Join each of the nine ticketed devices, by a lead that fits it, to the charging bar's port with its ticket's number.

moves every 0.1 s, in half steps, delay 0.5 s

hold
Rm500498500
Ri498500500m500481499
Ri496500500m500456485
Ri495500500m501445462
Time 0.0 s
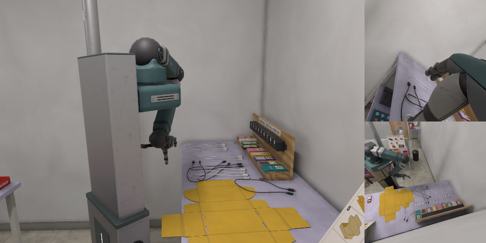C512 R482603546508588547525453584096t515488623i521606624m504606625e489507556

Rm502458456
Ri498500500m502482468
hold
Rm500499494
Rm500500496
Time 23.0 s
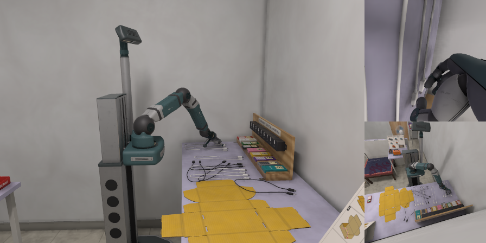C512 R573645707581559508491500600011t518528606i518565608m506543575e499541633

Rt500499501i499501500
R502502499
Rt500504501i500495500
R502500499
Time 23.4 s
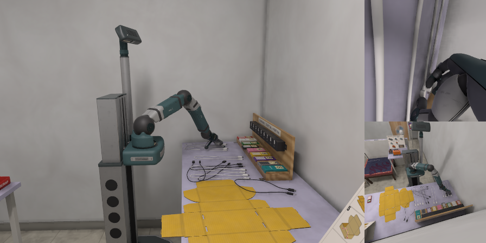C512 R577647707581559506492500600011t517529606i518565608m506543575e501545634

Rt501504500
Rt501503500i501495500
Ri501495500
Ri501495500
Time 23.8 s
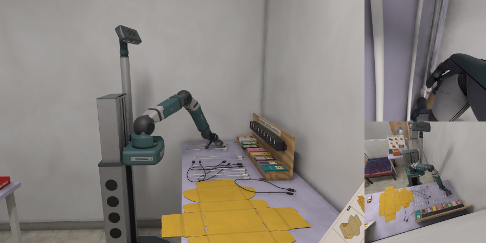C512 R577647707581559506492500600011t517528606i517566608m506543575e501545634

Rt500500499i500497499m500500499
Rt501508495i501491494m500500497
Rt502515491i503486490
Rt503518489i504484489m500500497
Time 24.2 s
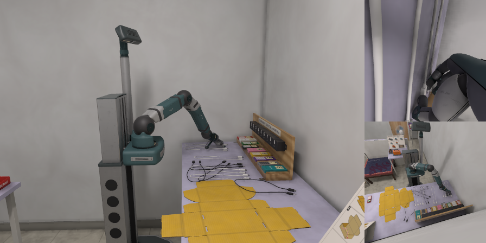C512 R577647707581559506492500600004t517533607i518560608m506543575e501545634

Rt503519489i504483489m500500497
Rm500500497
Rt503519489i504482489m500500497
Rm500500497
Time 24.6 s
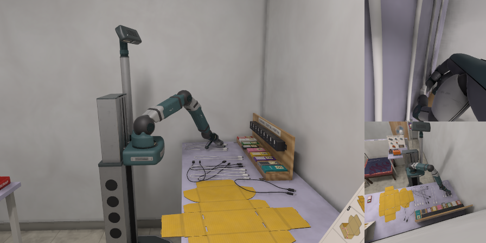C512 R577647707581559506492500600002t517533606i518557607m506543573e501545634

hold
R500498500t503519488m500500497
R500480500
R502456499t503518489i504483489m500500497
R506428498t502514491i503487492m500500497
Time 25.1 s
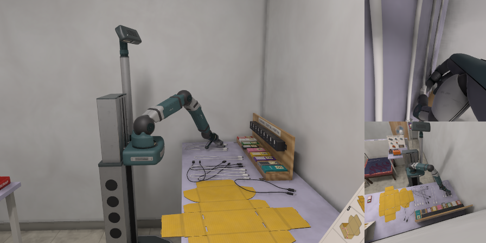C512 R577647707581559506492500600002t517534606i518558608m506544568e501545634

R516414498500502500500t501510494i502491495
R538424496501506502500t501509495i502492496m500501498
R561444496501508502500m500502499
R564474498500506500500
R551498499500506500500t501510494i501491495
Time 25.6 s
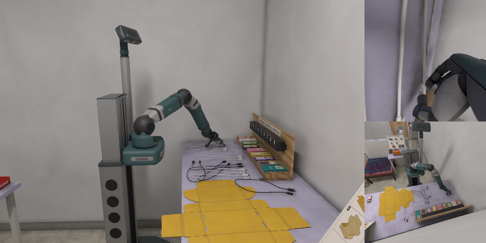C512 R577643707581559506492500600002t518534607i518557608m507544565e501542633

R529506499t501512493i501489494m500500501
R510504499t501509495i501492496
hold
hold
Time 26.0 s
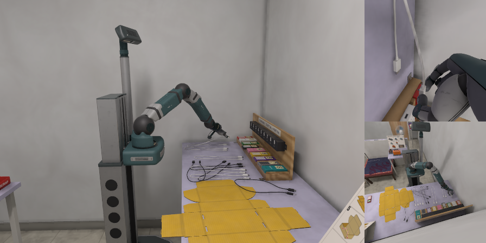C512 R585627706580559503496500600002t518534607i519557608m507545562e500534628

R508522500495498497500
R519540501493498496500
R530544502495498495500t501510495i500491495
R532534502495500497500t501509495i500492495
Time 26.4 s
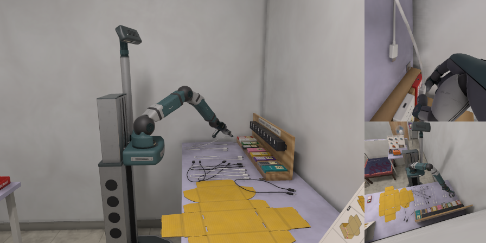C512 R592627706580559501499500600003t518534607i519557608m507545562e503538628

R529520501
R525508500
R515500500500502500500
hold
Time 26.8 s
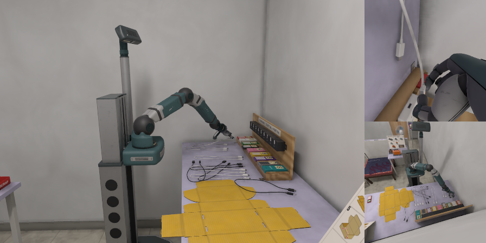C512 R594631706581558500497503600003t518534607i520557608m507545563e504542629

hold
hold
hold
R506500500
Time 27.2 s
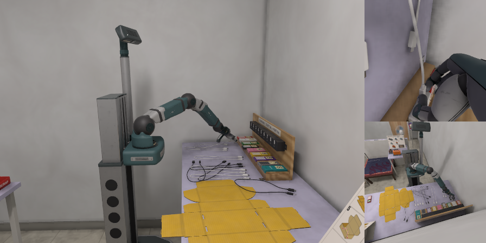C512 R601636706582557499498505600003t518534607i518557608m507545563e508550630

R515502500
R516502500
R515500500502502499500
Rt500510494i502491495
R508502500500500500500t500512493i502489494
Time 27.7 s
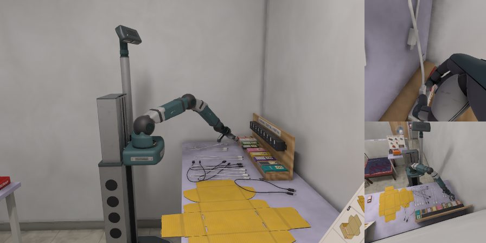C512 R601636706582557498498505600003t518534607i518557608m507545563e508550630

Rt500514492i502487493
Rt500516491i503486492
R502502499t501518489i503483489
R496502501t501519488i500482488
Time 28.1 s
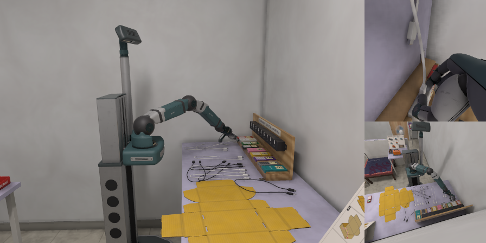C512 R604636706582557498499505600003t519534606i518557608m507545563e509553630

R490498501
R485496500500498500500
R485496500t502515491i503485491
R494496500t501511493i502489493m500500499
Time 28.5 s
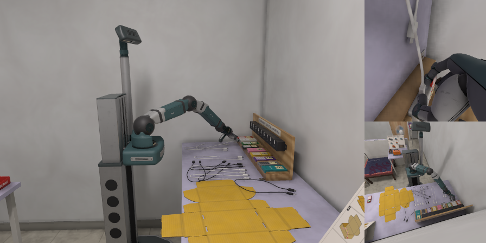C512 R604636706582557498499505600003t518534606i521557608m507545563e509553630

R498498499t501508495i502491495
hold
Ri500491495
hold
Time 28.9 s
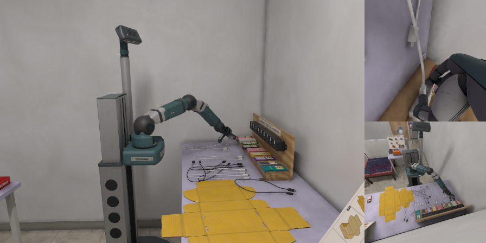C512 R602636706582557498499505600002t518534606i519558608m507545563e508552630

hold
R506498500504502499500
R515496500506502498500
R518498499504502499500
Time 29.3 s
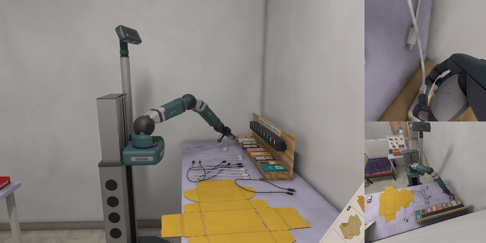C512 R602636706582557498499505600002t518534606i520558608m507545562e508551630

R516500500502502499500
R510498499
Rt500511495i502489494m500500501
Rt500512494i503488493
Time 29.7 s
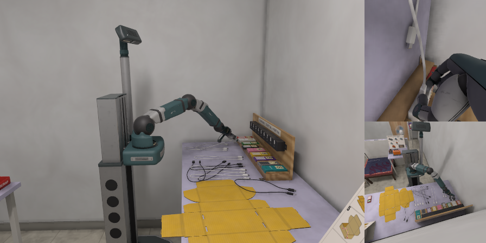C512 R602636706582557499499503600003t518534606i518558608m507545562e508551630

Rt500514492i503486491
Rt501517490i502484489
R506502500t501519489i498483488
R510500499i502482488
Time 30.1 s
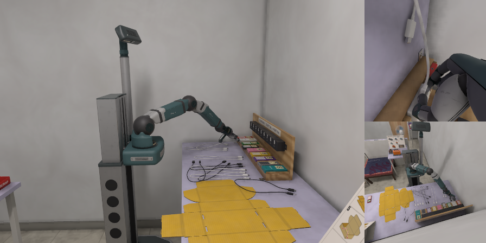C512 R605636706583556498500502600003t519534606i518558608m507545562e509553630

R510498499
hold
hold
R504500501t501510495i502490495
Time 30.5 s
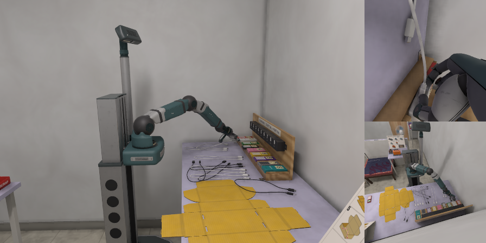C512 R605636706583556498501502600002t518534606i519557608m507545563e509553630

R500498500t499500500i500499500
R500498500500500500500t500498500i500502500
R498500501t500495501i499504500
R487504499501498496500t500495500i499504500
